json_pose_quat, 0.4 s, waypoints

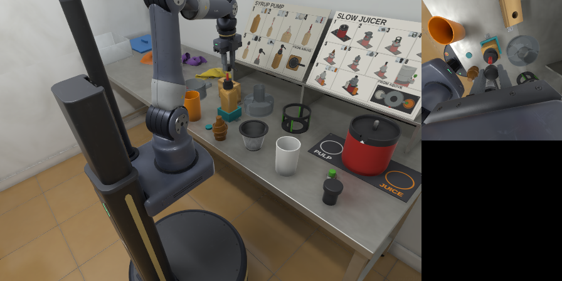R 450 114 253, -1 0 -100, 100 -7 -1, 28. Base. Camera -293 -681 727, 48 62 -62, 75 -66 -9
{"arm": {"position": [0.450, 0.114, 0.253], "rotation": [0.003, -0.732, -0.681, 0.004], "gripper": 0.028}, "base": [0.000, 0.000, 0.000]}

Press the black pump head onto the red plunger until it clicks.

{"arm": {"position": [0.451, 0.120, 0.251], "gripper": 0.018}}
